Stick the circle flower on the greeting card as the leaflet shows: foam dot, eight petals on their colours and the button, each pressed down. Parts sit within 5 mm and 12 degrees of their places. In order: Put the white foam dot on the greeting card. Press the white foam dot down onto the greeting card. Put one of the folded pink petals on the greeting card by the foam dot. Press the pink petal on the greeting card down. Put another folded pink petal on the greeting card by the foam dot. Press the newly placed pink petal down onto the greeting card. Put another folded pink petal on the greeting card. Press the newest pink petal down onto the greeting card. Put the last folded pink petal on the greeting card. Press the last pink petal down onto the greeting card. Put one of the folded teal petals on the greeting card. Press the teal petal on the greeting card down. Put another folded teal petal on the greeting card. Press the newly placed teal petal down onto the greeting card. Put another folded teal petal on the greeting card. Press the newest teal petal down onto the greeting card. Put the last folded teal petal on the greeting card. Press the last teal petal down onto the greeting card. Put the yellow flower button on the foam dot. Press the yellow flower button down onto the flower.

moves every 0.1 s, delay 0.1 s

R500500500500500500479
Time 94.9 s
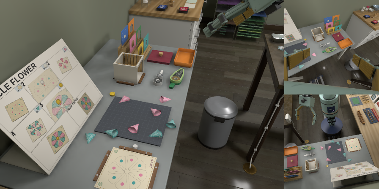C538 R575586462458577548577502564176e660426371

R499500499501499499500
R498500497502497499460
R494501493505491496500
R490502488509483493465
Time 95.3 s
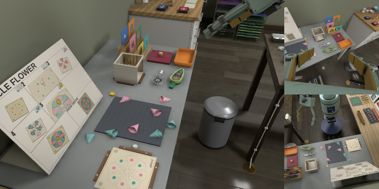C538 R574586461457576549575499567142e660426371

R485505483514476489500
R482507481517471487468
R480508480518468487500
R479509479518467487468
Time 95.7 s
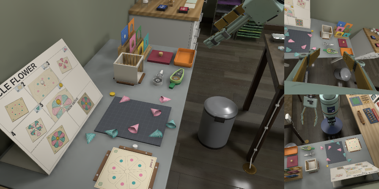C538 R567589453451573548536467587094e656427371

R479510479518467488500
R477511480518467488469
R477513480518467489500
R476514479518467490468
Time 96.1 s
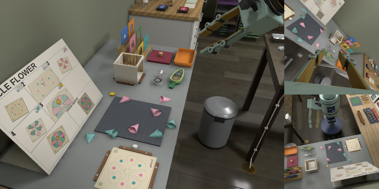C538 R558593446444571543490442581057e651429373

R476514479518467491500
R476515479518467492500
R475516478518467493500
R475518478517467494500
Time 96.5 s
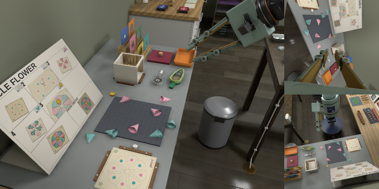C538 R546600435435568533444427540032e639434379

R474519478517468496500
R474519478517468497500
R474520476517467498500
R474521476517467499500
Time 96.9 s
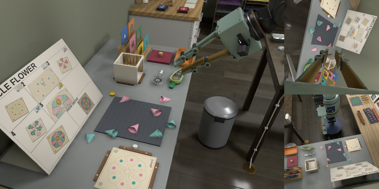C538 R535608425427566518431428488032e627440387

R474523476517468501500
R474524475517468502500
R475524475516468503500
R475525475516468505500
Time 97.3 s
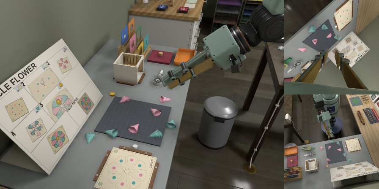C538 R524618414423564500449438440032e614450396

R475526475516469507500
R475527474515469508500
R476528474515469509500
R477529475515469511500
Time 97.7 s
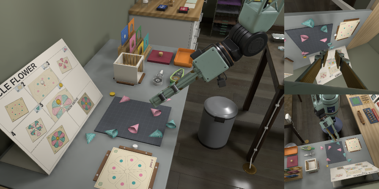C538 R513630402422559480490455411032e599465406

R478530474514470513500
R478531474514471514500
R480530476513473514500
R483527479511476514500
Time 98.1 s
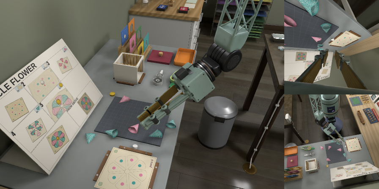C538 R503643391425551458536479409032e584483414

R488520485507483511500
R493512492504490507500
R497505497
R499501500500499501500
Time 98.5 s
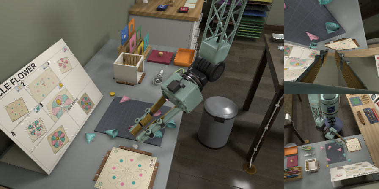C538 R499649386428547449554491416032e578493418

R500500500
hold
hold
R499506500
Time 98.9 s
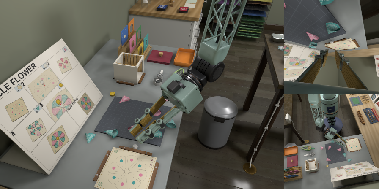C538 R499649386428546449554491416032e578493418

R497514500
R496521500499501501500
R497522501
R499517501
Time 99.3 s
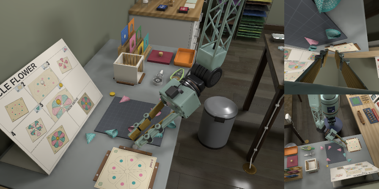C538 R498656387427545449554491416032e573501420

R500509500
R500503500
R500501500500500500500
hold
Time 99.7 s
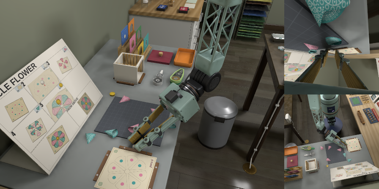C538 R498659387427545449554491416032e572504421

R500500500500500500479
hold
hold
hold
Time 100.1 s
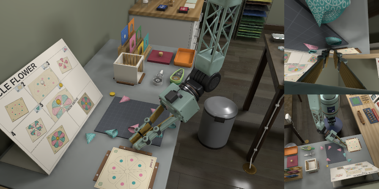C538 R498659387427545448554491416016e572504421

hold
R500498500
R500495500
R500488497501501500496
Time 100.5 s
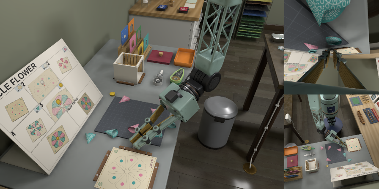C538 R498658387427545448554491416014e573503421

R498481493502502499500
R494480480504505498500
R491484465506508496500
R489491457507511495500
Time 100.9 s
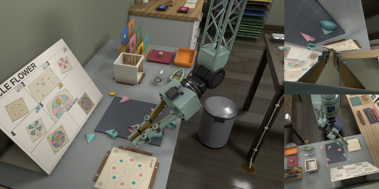C538 R495650378425549455548494412013e573492408

R490499458508511495500
R492505462507510496500
R494508473505507497500
R497508485503505498500
